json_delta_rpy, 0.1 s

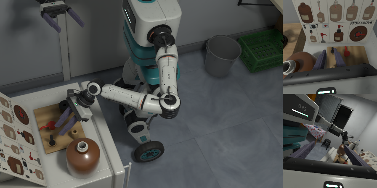R 415 -40 273, -41 91 -7, 86 41 30, 128. L 556 416 130, 63 14 -76, 21 -98 0, 34. Base. Camera 611 1289 1522, -26 -55 -79, -95 30 10

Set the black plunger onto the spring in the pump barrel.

{"left": {"position": {"x": 3.5, "y": -3.1, "z": -3.9}}}
